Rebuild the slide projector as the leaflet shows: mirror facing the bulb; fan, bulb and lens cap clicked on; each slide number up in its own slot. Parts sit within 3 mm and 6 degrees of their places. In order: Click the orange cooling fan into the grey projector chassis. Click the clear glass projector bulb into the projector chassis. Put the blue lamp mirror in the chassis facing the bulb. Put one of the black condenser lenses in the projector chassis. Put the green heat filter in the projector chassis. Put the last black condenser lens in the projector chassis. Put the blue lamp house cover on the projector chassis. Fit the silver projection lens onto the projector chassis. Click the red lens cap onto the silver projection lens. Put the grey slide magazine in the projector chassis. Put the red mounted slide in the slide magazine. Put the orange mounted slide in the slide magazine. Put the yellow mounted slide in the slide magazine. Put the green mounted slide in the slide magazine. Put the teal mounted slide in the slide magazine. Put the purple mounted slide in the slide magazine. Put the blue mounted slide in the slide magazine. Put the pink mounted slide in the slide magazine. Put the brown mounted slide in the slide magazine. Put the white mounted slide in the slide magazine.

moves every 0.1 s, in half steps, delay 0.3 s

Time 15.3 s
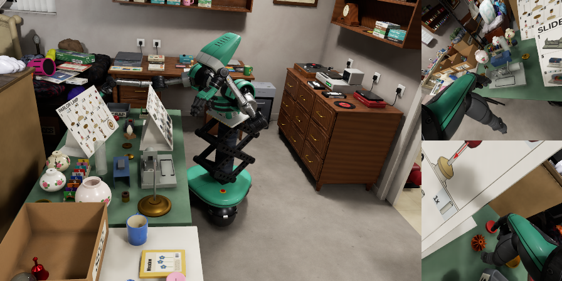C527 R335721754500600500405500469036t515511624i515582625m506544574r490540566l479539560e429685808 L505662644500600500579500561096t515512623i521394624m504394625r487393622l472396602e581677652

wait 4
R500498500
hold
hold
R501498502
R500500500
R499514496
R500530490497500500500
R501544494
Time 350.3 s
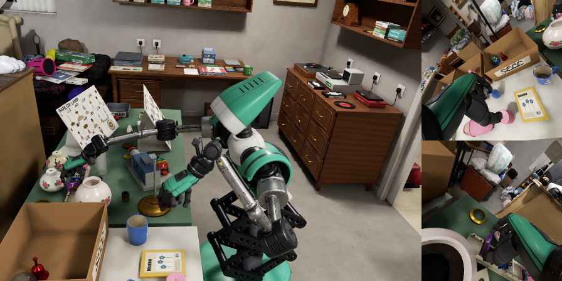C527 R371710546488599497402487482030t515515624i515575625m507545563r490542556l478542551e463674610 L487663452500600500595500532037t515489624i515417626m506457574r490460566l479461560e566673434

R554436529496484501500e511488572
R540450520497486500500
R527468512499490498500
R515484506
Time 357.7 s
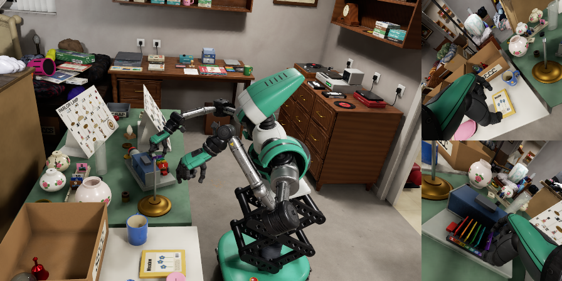C527 R452716616493599485415487449033t515514624i515578625m507545563r490542556l478542551e534677697 L498663488500600500599500515037t515489624i515417626m506457574r490460566l479461560e573673456

R491444502500504500500t500498500i500503500m500499503r500499502l500499502
R468454504502510499500i500504500m500498507r500499504l500499503
R446468508503516500500m500498507l500499503
R434474509503520500500m500499507r500499506l501498505e460494470
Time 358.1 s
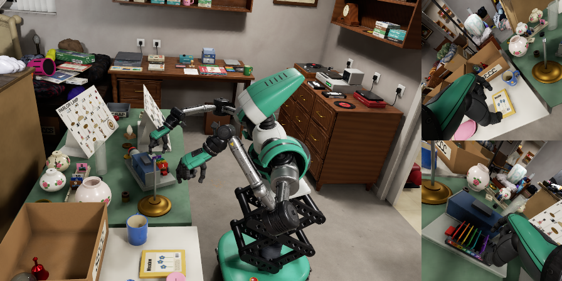C527 R451709616493599485414487450035t515512624i515579625m507545563r490542556l478542551e534676697 L498663488500600500599500515037t515489624i515417626m506457574r490460566l479461560e573673456

R434476509503522500500m500500505l501499503e463492470
R449480506504518502500r500500504l500500503
R468486504502512503500r500500502l500500502
R485492504r500500502
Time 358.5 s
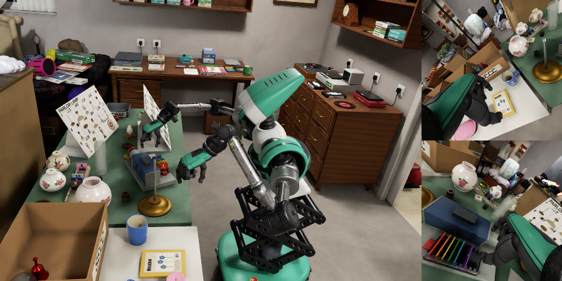C527 R440702618492599488409488460037t515511624i515583625m507543571r490540562l478540556e527675692 L498663488500600500599500515037t515489624i515417626m506457574r490460566l479461560e573673456

Rm499500501
Rl501500501
hold
hold
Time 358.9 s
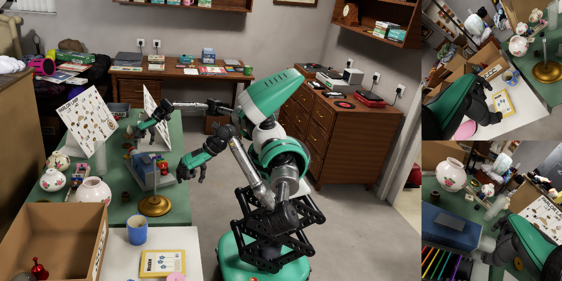C527 R434699619491599489407487467037t515511624i515583625m506543574r490540566l478540558e523674688 L498663488500600500599500515037t515489624i515417626m506457574r490460566l479461560e573673456

Rl500499501
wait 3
B502501501
R501500502 B506502505
B513504510
B521507515
B527510518
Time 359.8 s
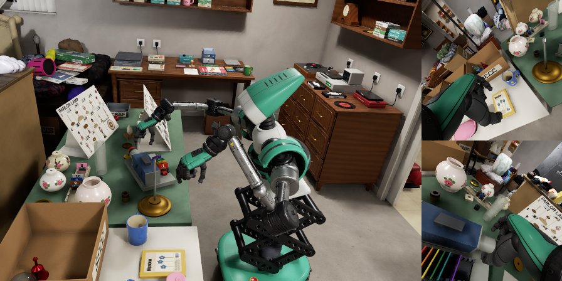C527 R434699618490599489407487467037t515511624i515583625m506543574r490540566l479539560e521674688 L498663488500600500599500515037t515489624i515417626m506457574r490460566l479461560e573673455

B531511522
B533512524
B535513525
B535513525
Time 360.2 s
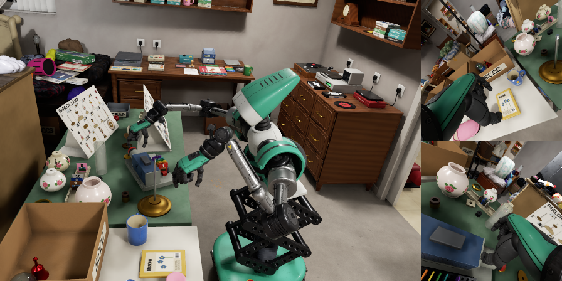C527 R423700606491599489408487462037t515511624i515583625m506543574r490540566l479539560e506674678 L493663478500600500598500520037t515489624i515417626m506457574r490460566l479461560e570673449

B533512524
B529510521
B524509518
B518507514
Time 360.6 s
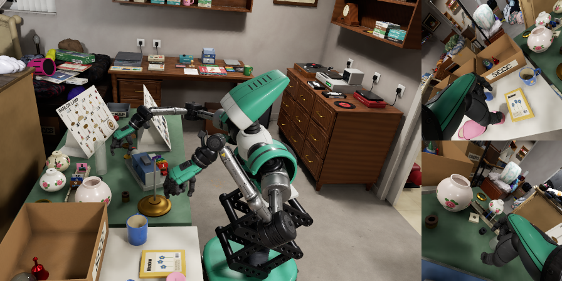C527 R410699587492599488411487456037t515511624i515583625m506543574r490540566l479539560e491674666 L489663464500600500597500526037t515489624i515417626m506457574r490460566l479461560e567673441

B511504508
R503498500
hold
hold
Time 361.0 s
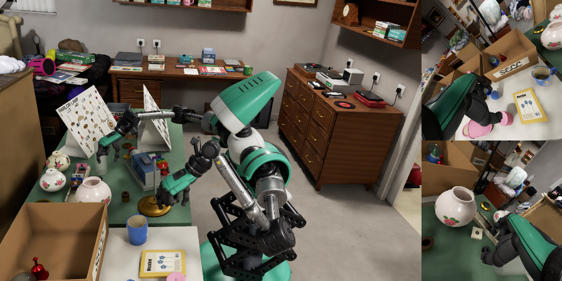C527 R400700571492599488413488452037t515511624i515583625m506543574r490540566l479539560e477674655 L485663453500600500595500531037t515489624i515417626m506457574r490460566l479461560e565673434

hold
hold
R483506498500506500500
R464514499501512502500
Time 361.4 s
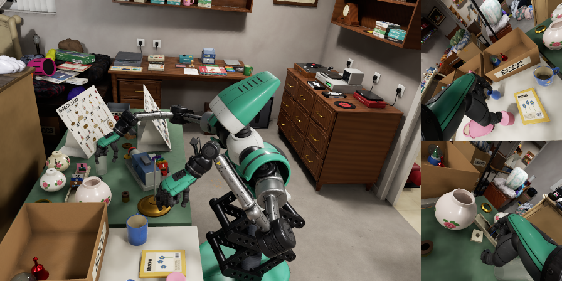C527 R400699570492599488414487451037t515511624i515583625m506543574r490540566l479539560e475674654 L486663452500600500595500532037t515489624i515417626m506457574r490460566l479461560e565673433

R442524496504518502500
R422534496506524501500
R411538495504528502500
R410538493505530504500
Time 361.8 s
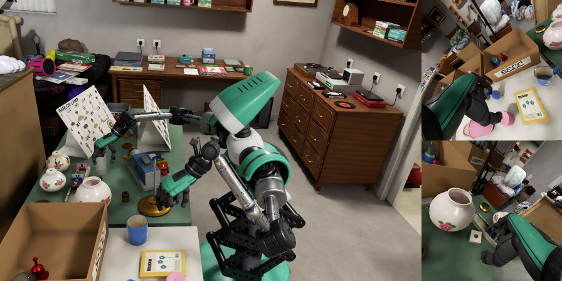C527 R395702570491599489411487456037t515511624i515583625m506543574r490540566l479539560e473675649 L485663452500600500595500532037t515489624i515417626m506457574r490460566l479461560e565673433

R418534494505528504500
R429528496505524504500e477496430
R448522497502518503500
R466512498502512503500
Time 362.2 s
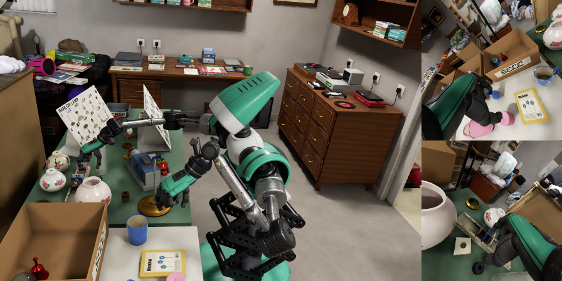C527 R376709569490599494404489474037t515511624i515583625m506543574r490540566l479539560e466677634 L485663452500600500595500532037t515489624i515417626m506457574r490460566l479461560e565673433

R484508499
hold
hold
hold
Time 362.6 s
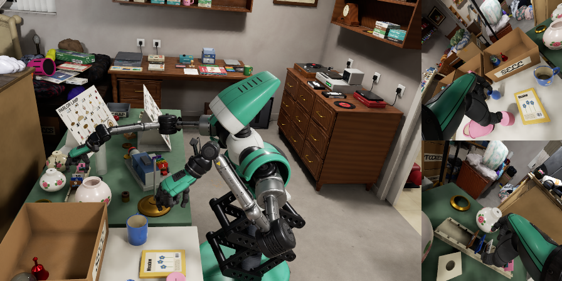C527 R366714568489599498402488485037t515511624i515583625m506543574r490540566l479539560e463677625 L485663452500600500595500532037t515489624i515417626m506457574r490460566l479461560e565673433

hold
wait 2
R500508497507500502500
R501520494512500503500
R500532493512500503500
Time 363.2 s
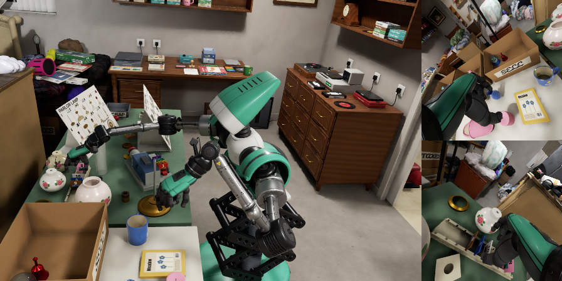C527 R366714568488599498402488485037t515511624i515583625m506543574r490540566l479539560e464677625 L485663452500600500595500532037t515489624i515417626m506457574r490460566l479461560e565673433

R499538496508502501500
R500534497
R501522502503500500500
R501510502
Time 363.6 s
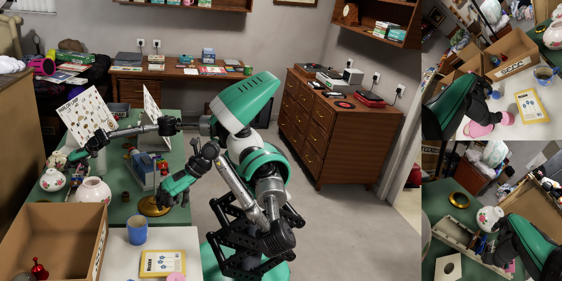C527 R366719567486599505402487485037t515511624i515583625m506543574r490540566l479539560e463679622 L485663452500600500595500532037t515489624i515417626m506457574r490460566l479461560e565673433

hold
hold
hold
hold
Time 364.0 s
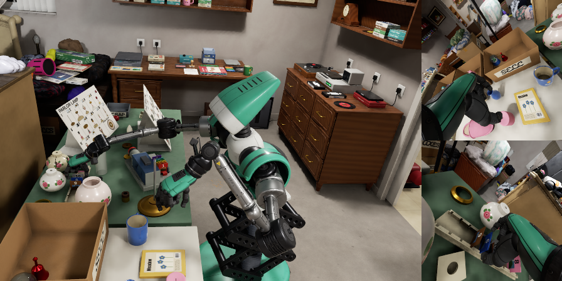C527 R366723567486599507402487485037t515511624i515583625m506543574r490540566l479539560e463680621 L485663452500600500595500532037t515489624i515417626m506457574r490460566l479461560e565673433

hold
R502500499t500503500i500497500
Rt500505500i500495500
Rt500505500i500495500
Rt500504500i501495500
R500498500t499504500i500495500
Rt500502500i500497500l500500499
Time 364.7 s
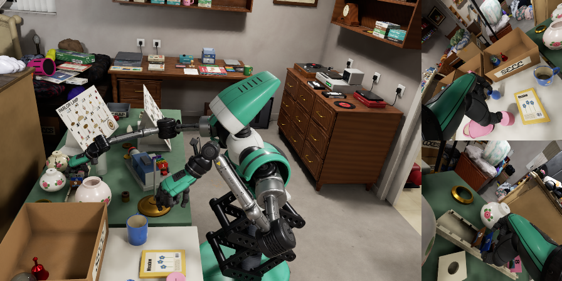C527 R366723567486599507402487485031t515515624i515578625m506543574r490540566l479539560e463680621 L485663452500600500595500532037t515489624i515417626m506457574r490460566l479461560e565673433

Rt501507499i501493499m501500498r500500498l500501498
Rt501511498i501489498m501500497r500500497l501500497
Rt501511499m500500497r500500497l501501497
Rt501512499i501488499m500500497r500500497
Rm500500497r500500497l501501498
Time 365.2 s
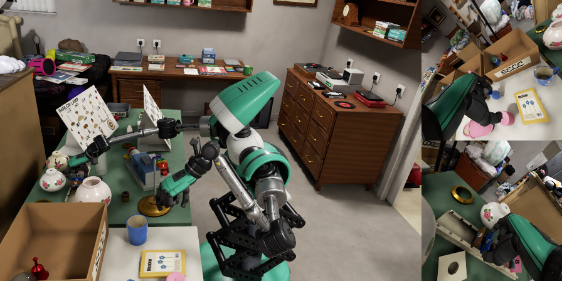C527 R366723567486599507402487485029t515515624i515577625m506543573r490540565l478539558e463680621 L485663452500600500595500532037t515489624i515417626m506457574r490460566l479461560e565673433

Rm500500497r500500497l500500498
hold
R500496500m500500497r500501497l500500498
R500478500
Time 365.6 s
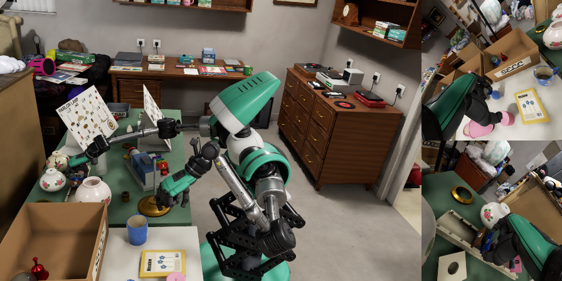C527 R366723567486599507402487485029t515516624i515576626m506543569r490540561l479540555e463680621 L485663452500600500595500532037t515489624i515417626m506457574r490460566l479461560e565673433

R501456502m500500497r500501497l500501498
R508438507498498501500
R519430516498494501500t501512498i501489498m500501498r499501498l500501498e503474540
R541430532496490501500e514476572
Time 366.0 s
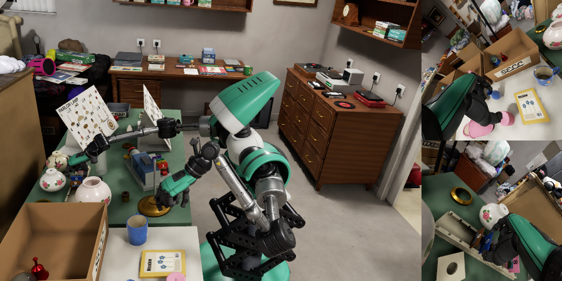C527 R366719567486599507402487485029t515516624i515576626m506543566r490541558l479540553e463678621 L485663452500600500595500532037t515489624i515417626m506457574r490460566l479461560e565673433

R559432546496486501500e525482594
R564434552496486501500m500501499r500502500
R558444547497488500500
R542456533499492498500
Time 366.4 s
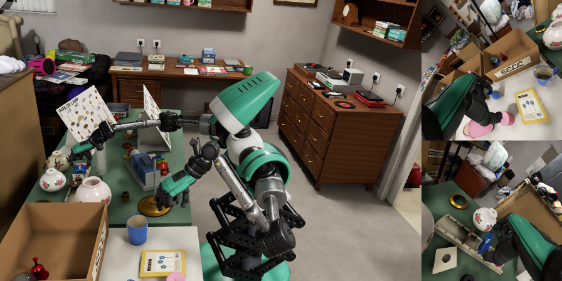C527 R373704573484599503403485478029t516516624i515576626m506544564r490542556l478541551e466674635 L485663452500600500595500532037t515489624i515417626m506457574r490460566l479461560e565673433

R528470521499494498500
R514486512
hold
R500498500
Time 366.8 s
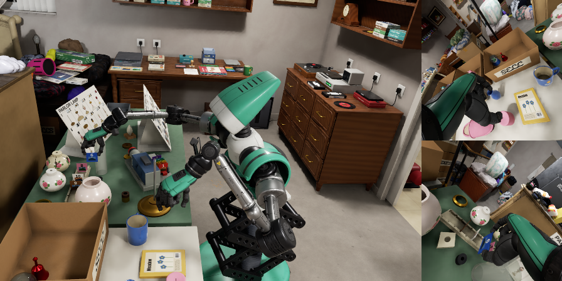C527 R382695580483599501405484473030t516516624i515576626m506545563r490543556l478541551e470672646 L485663452500600500595500532037t515489624i515417626m506457574r490460566l479461560e565673433

hold
hold
hold
B496501500
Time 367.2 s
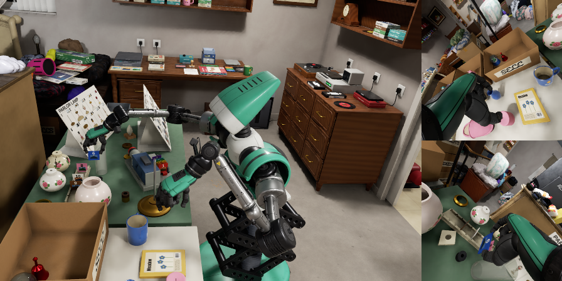C527 R383694581484599501405485472030t516516624i515576626m506545563r490543556l478541551e471672648 L485663452500600500595500532037t515489624i515417626m506457574r490460566l479461560e565673433

B485502500
B470504500
B456507499
B448508499
B445508499
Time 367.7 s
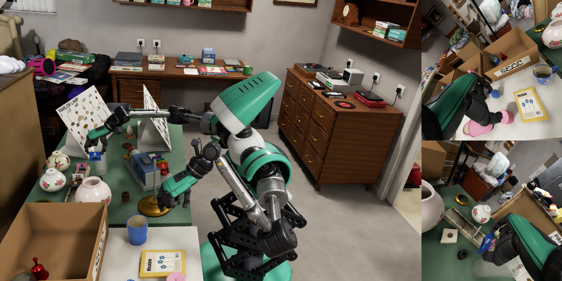C527 R388696582485599501405486472030t516516624i515576626m506545563r490543556l478541551e478672649 L490664453501600500595499532037t515489624i515417626m506457574r490460566l479461560e571673435

R500502500 B449508499
B457507499
B470505500
B485502500
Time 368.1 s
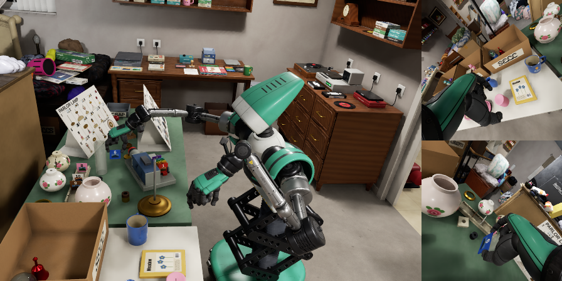C527 R410694586484599501405484472030t516516624i515576626m506545563r490543556l478541551e495671652 L512663457499600500595500531037t515489624i515417626m506457574r490460566l479461560e588673437

hold
hold
hold
hold
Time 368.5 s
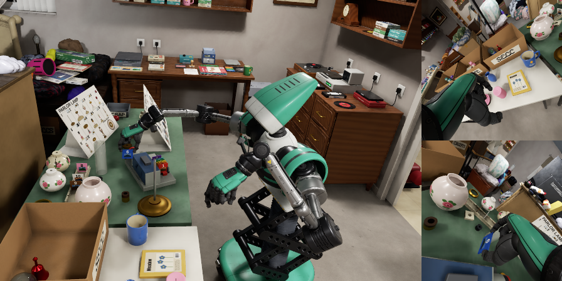C527 R420694588483599501405484472030t516516624i515576626m506545563r490543556l478541551e508671654 L522663458499600500595501531037t515489624i515417626m506457574r490460566l479461560e601673439

hold
hold
hold
hold
